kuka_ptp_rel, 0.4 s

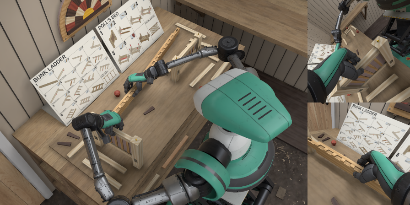R joints 97 48 -95 104 61 -37 61, 589 -52 100, 6 39 -92, 96 24 17, 18, tips 17 29 124, 21 64 126, 4 61 125, -12 58 121, -28 58 109. L joints 83 60 -51 98 120 -95 -56, 453 209 224, 0 -4 -100, 18 98 -4, 12, tips 17 -33 124, 21 -61 126, 3 -57 125, -12 -54 122, -28 -54 109. Torso joints 211. Base. Camera -42 623 1320, 34 -47 -82, -81 -58 0

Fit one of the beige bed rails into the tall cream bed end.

R: PTP_REL {A1 0.51, A2 -4.89, A3 -0.43, A4 -0.72, A5 -3.91, A6 -1.85, A7 5.93}
R: GRIP(3.2)
L: PTP_REL {A1 0.14, A2 -0.03, A3 0.07, A4 0.01, A5 0.03, A6 -0.09, A7 0.12}
L: GRIP(0.0)
SET_torso({t1 -0.8})
